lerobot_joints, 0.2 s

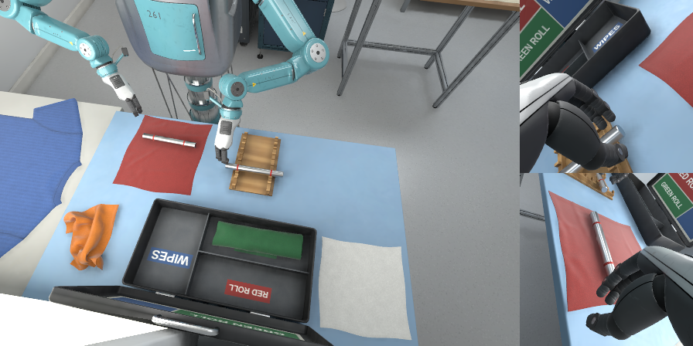R joints 39 62 -80 138 19 -51 42, 293 -145 908, 2 2 -100, 71 71 3, 24, tips 15 27 125, 21 66 125, 4 66 125. L joints 31 50 -50 121 22 -74 57, 441 227 928, 0 0 -100, -100 2 0, 32, tips 15 -23 124, 21 -70 125, 4 -70 126. Torso joints 391. Base. Camera 894 385 1683, -46 -4 -89, -14 99 3
{"right_j1.pos": 38.7, "right_j2.pos": 62.2, "right_j3.pos": -80.1, "right_j4.pos": 137.8, "right_j5.pos": 19.1, "right_j6.pos": -51.1, "right_j7.pos": 41.8, "right_grip.pos": 25, "right_thumb_x.pos": 15.0, "right_thumb_y.pos": 27.2, "right_thumb_z.pos": 124.6, "right_index_x.pos": 21.0, "right_index_y.pos": 66.4, "right_index_z.pos": 125.3, "right_middle_x.pos": 4.1, "right_middle_y.pos": 66.5, "right_middle_z.pos": 125.2, "left_j1.pos": 31.1, "left_j2.pos": 50.2, "left_j3.pos": -49.6, "left_j4.pos": 120.8, "left_j5.pos": 22.5, "left_j6.pos": -73.9, "left_j7.pos": 56.6, "left_grip.pos": 34, "left_thumb_x.pos": 14.7, "left_thumb_y.pos": -23.0, "left_thumb_z.pos": 124.4, "left_index_x.pos": 21.4, "left_index_y.pos": -70.2, "left_index_z.pos": 125.2, "left_middle_x.pos": 4.3, "left_middle_y.pos": -70.4, "left_middle_z.pos": 125.6, "t1.pos": 390.8, "forward.pos": 0.0, "left.pos": 0.0, "turn_left.pos": 0.0}

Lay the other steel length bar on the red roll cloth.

{"right_j1.pos": 38.7, "right_j2.pos": 62.2, "right_j3.pos": -80.1, "right_j4.pos": 137.8, "right_j5.pos": 19.1, "right_j6.pos": -51.2, "right_j7.pos": 41.8, "right_grip.pos": 25, "right_thumb_x.pos": 15.7, "right_thumb_y.pos": 26.9, "right_thumb_z.pos": 124.6, "right_index_x.pos": 21.0, "right_index_y.pos": 66.9, "right_index_z.pos": 125.1, "right_middle_x.pos": 4.1, "right_middle_y.pos": 66.3, "right_middle_z.pos": 124.8, "left_j1.pos": 30.2, "left_j2.pos": 55.2, "left_j3.pos": -47.2, "left_j4.pos": 118.6, "left_j5.pos": 26.6, "left_j6.pos": -68.2, "left_j7.pos": 53.9, "left_grip.pos": 34, "left_thumb_x.pos": 14.8, "left_thumb_y.pos": -23.0, "left_thumb_z.pos": 124.4, "left_index_x.pos": 21.3, "left_index_y.pos": -70.3, "left_index_z.pos": 125.2, "left_middle_x.pos": 4.3, "left_middle_y.pos": -70.9, "left_middle_z.pos": 125.6, "t1.pos": 390.7, "forward.pos": 0.1, "left.pos": 0.2, "turn_left.pos": 0.0}
